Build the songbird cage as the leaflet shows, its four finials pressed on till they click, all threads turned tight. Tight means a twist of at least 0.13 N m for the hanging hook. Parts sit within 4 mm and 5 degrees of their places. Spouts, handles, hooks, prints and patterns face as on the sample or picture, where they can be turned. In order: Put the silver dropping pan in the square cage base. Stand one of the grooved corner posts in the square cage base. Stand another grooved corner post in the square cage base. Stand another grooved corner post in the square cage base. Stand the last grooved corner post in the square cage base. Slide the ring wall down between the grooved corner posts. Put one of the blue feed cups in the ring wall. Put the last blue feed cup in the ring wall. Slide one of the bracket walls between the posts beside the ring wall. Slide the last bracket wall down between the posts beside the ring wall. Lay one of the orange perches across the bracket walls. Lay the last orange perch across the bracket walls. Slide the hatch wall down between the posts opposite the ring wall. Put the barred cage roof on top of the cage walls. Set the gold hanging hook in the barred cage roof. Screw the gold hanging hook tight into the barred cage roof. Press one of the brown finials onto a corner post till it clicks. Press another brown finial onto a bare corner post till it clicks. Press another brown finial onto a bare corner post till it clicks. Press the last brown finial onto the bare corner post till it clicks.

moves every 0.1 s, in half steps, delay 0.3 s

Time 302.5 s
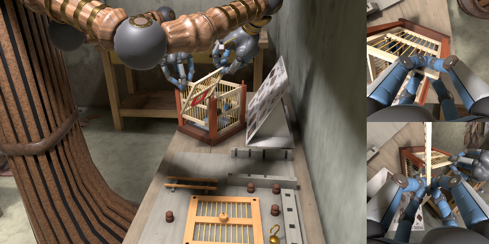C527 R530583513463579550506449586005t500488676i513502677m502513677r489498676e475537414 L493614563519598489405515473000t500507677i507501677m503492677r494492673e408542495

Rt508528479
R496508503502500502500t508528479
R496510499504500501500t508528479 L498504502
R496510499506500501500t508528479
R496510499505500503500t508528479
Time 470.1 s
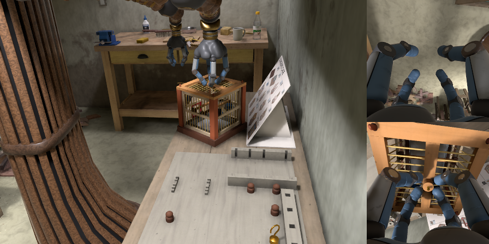C527 R522613566499600503600501509043t500468678i531504678m502531678r469497677e501515465 L482645767500600500562500422060t500540679i539500679m500460679r460500679e476544666

hold
hold
hold
hold
R497490496
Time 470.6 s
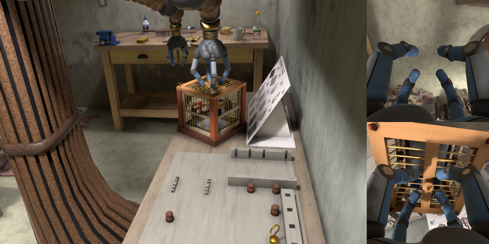C527 R522612566499600503600501509053t500464679i536500679m500537678r464500679e501515465 L482645767500600500562500422060t500540679i539500679m500460679r460500679e476544667

R497470494
R501458475500498500500
R505462442500496500500
R508474413500494500500e488482427
R511490398500492500500e486480423
R511500394500490500500
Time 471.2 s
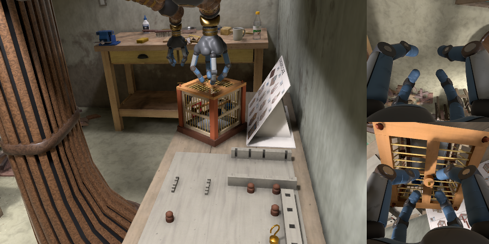C527 R523606561499600503599500511053t500464679i536500679m500537678r464500679e501511459 L482645767500600500562500422060t500540679i539500679m500460679r460500679e476544666

R511504394498490500500
R513504394498490500500e471498422
R511506394498492500500e470492426
R511510396498492500500e469492431
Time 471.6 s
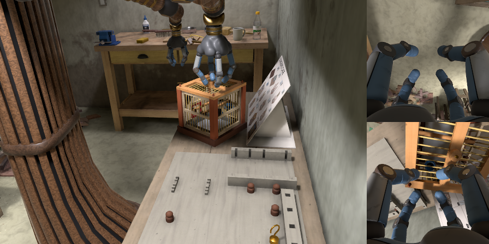C527 R525605541500600503599500517053t500464679i536500679m500537678r464500679e496508439 L482645767500600500562500422060t500540679i539500679m500460679r460500679e476544666

R509516399500492500500e465502431
R511522396500492500500e464508438
R511528396498492500500e465510445
R512530400498492498500e466508451
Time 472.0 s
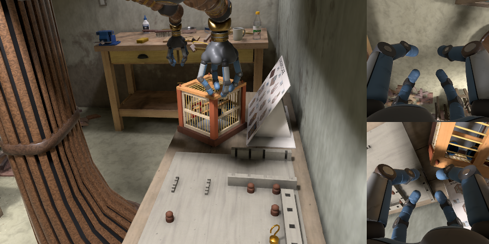C527 R529607516500600502597500524053t500464679i536500679m500537678r464500679e488507422 L482645767500600500562500422060t500540679i539500679m500460679r460500679e476544667

R510532400500492498500e462510448
R510532400500492500500e463508452
R510532400498492500500
R510530400498490498500
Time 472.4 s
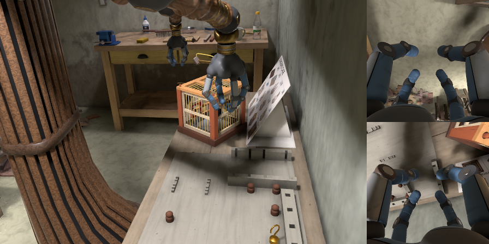C527 R531614494500600502595500530053t500464679i536500679m500537678r464500679e479509409 L482645767500600500562500422060t500540679i539500679m500460679r460500679e475543667

R510532400500490498500e465512464
R511532398500492500500e465508466
R510530400498492500500e468512471
R510532400498492498500e469516473
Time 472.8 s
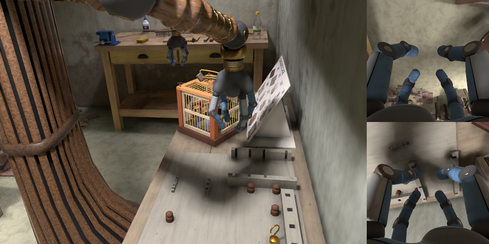C527 R534621472500600501593500537053t500464679i536500679m500537678r464500679e470511399 L482645767500600500562500422060t500540679i539500679m500460679r460500679e475544667

R510532400500492498500e471516477 L498498498
R510532400500492500500e472516479
R510530400500492500500e477518484
R509532399498492498500e475520484
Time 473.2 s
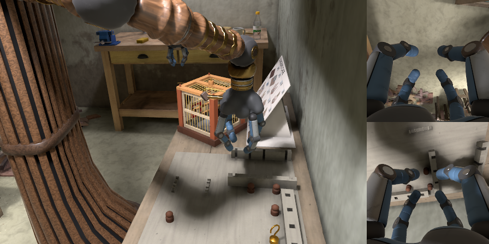C527 R536628453500600501591500542053t500464679i536500679m500537678r464500679e462513392 L482645767500600500562500422060t500540679i539500679m500460679r460500679e475544667

R512532400498492498500e480524490
R512532400498492498500e487524494
R512530400500492498500e489522496
R508530403500492498500e487524496
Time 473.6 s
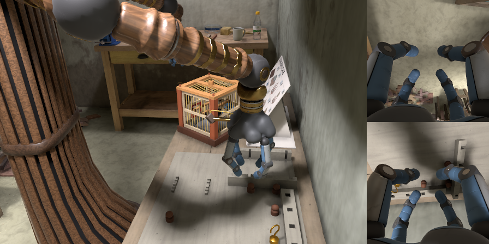C527 R539635431500600501588500548053t500464679i536500679m500537678r464500679e456517388 L482645767500600500562500422060t500540679i539500679m500460679r460500679e475544667

R508532411498492498500e494528503
R507532429e501528508
R502532459498498500500
R499526484
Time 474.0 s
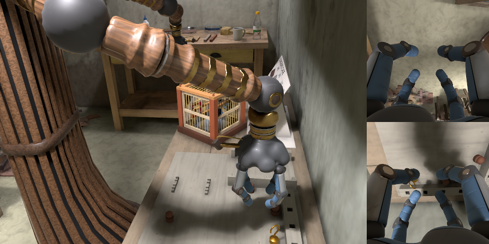C527 R542643408500600501584500554053t500464679i536500679m500537678r464500679e452522386 L482645767500600500562500422060t500540679i539500679m500460679r460500679e475544667

R499510496
R498502500500500498500
hold
hold
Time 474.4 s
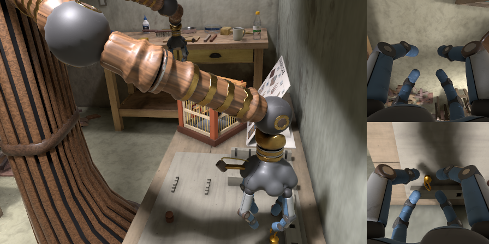C527 R543648402499600500583500555053t500464679i536500679m500537678r464500679e453526388 L482645767500600500562500422060t500540679i539500679m500460679r460500679e475544667

R498514498
R500530498
R498542500
R500544500e517532523
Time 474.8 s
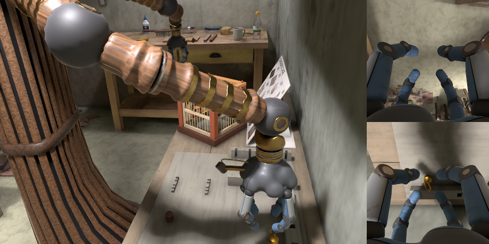C527 R543650402500600500583500555053t500464679i536500679m500537678r464500679e453527388 L482645767500600500562500422060t500540679i539500679m500460679r460500679e475544667

R498544500e517528523
R498538498
R498532500
R498524498
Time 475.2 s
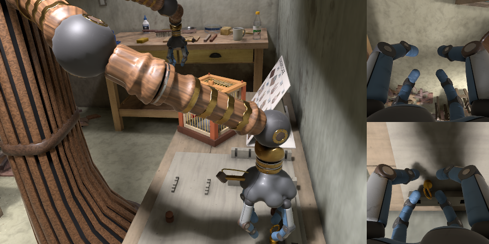C527 R543659402500600500583500555053t500464679i536500679m500537678r464500679e455533391 L482645767500600500562500422060t500540679i539500679m500460679r460500679e475544667

R498512498
hold
hold
hold
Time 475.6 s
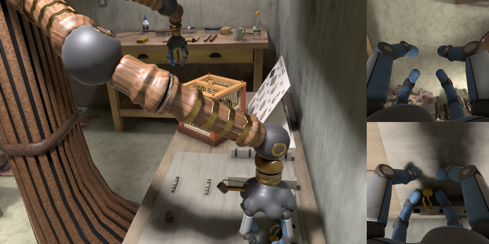C527 R543665402500600500583500555053t500464679i536500679m500537678r464500679e455537394 L482645767500600500562500422060t500540679i539500679m500460679r460500679e475544667

R500498498t500505500i495500500m500495500r505500500
R502498498m500490500
R504500497t500505500i495500500m500496500r505500500
R504500497t500505500i495500500m500495500r505500500
Rt500501500i499500500m500499500r501500500
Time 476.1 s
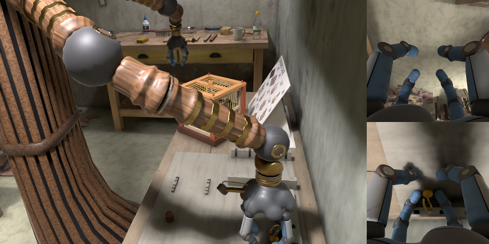C527 R543665402500600500583500555045t500467679i533500679m500532679r467500679e455537394 L482645767500600500562500422060t500540679i539500679m500460679r460500679e475544667

R498498500t500504498i494500498m500494498r505501498
R488498502t500505498i493500497m500492497r507501497
R480498502t500504498
R474498503t500502499i496500498
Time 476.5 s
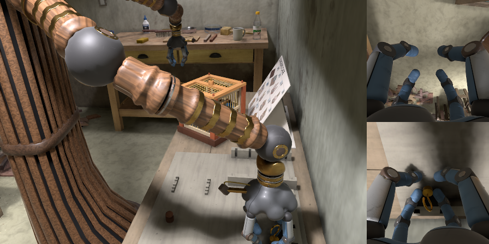C527 R544665402500600500583500555038t500471678i529500679m500529679r470499679e456538394 L482645767500600500562500422060t500540679i539500679m500460679r460500679e475544667

R474500503m498495498r505501498
R474500503
R478500502r505502498e497494494
R486498503e504494499
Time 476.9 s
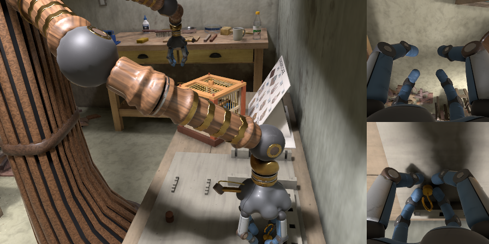C527 R540665403500600500583500555030t500475677i523500676m502525677r473498678e452537391 L482645767500600500562500422060t500540679i539500679m500460679r460500679e475544667

R496498501e507500505
Re507506507
hold
hold
